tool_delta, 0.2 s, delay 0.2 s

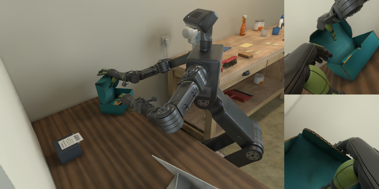R -317 577 1265, -78 57 25, -55 -82 17, 96, tips 15 -12 123, 21 106 124, 4 106 125, -12 106 122, -28 104 102. L -154 658 1050, -35 80 50, 46 61 -65, 86, tips 15 3 124, 21 -97 126, 4 -97 125, -13 -98 121, -27 -95 107. Base. Camera 778, -5 49 87, 100 10 0

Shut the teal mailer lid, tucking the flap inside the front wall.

R499463501500503498500t500500500i500500500m500500500r500500500l499502499 L500500500500500500510t500509499i500491499m500491500r500490500l499490496 B500500500
